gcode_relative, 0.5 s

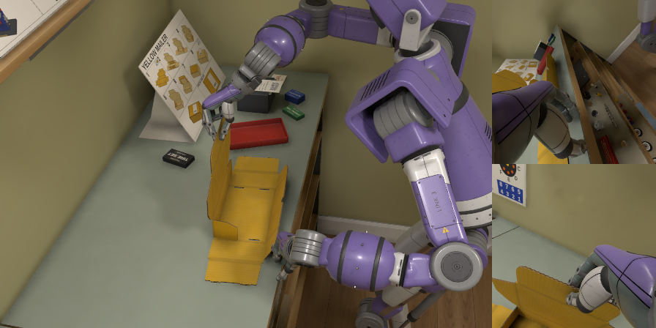R 501 168 1068, -4 27 -96, 98 22 2, 0, tips 13 37 124, 22 49 125, 5 50 125, -10 43 56. L 274 332 837, 38 9 -92, -30 95 -3, 38, tips 15 -20 124, 24 -73 125, 6 -73 126, -10 -40 66. Base. Camera -61 1258 1921, 32 -72 -61, -92 -38 -4

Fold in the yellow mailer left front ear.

T2 G91 G1 X47.2 Y-4.0 Z13.7 A-9.7 B1.7 C-0.2 S38.3
T2 M100 (index) -1.0 -0.3 -0.1
